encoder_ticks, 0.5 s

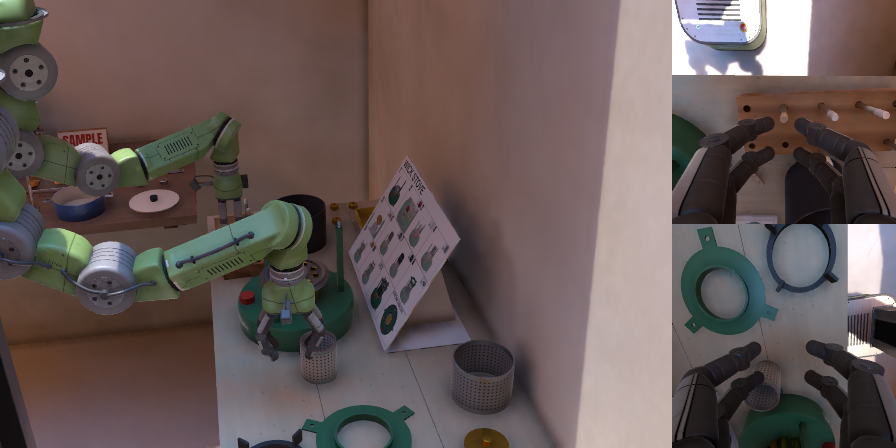R joints 3 5 42 64 123 144 -53, 541 -223 159, 0 -1 -100, -99 13 0, 46, tips 18 -31 147, 18 31 147, -18 31 146, -18 -31 146. L joints 23 -18 65 52 137 124 24, 455 353 109, 0 0 -100, 1 100 0, 20, tips 18 18 146, 18 -18 146, -18 -18 146, -18 19 146. Torso joints 806. Base. Camera 458 -1354 1034, 13 87 -48, 99 -16 -2
2082,2103,2528,2772,3447,3682,1449,46,18,-31,147,18,31,147,-18,31,146,-18,-31,146,2306,1845,2789,2645,3606,3455,2318,20,18,18,146,18,-18,146,-18,-18,146,-18,19,146,806,0,0,2048

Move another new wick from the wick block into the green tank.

2082,2103,2528,2772,3447,3682,1449,46,18,-31,147,18,31,147,-18,31,146,-18,-31,146,2303,1858,2749,2645,3630,3413,2345,11,18,14,146,18,-13,146,-18,-14,146,-18,15,146,806,0,0,2048
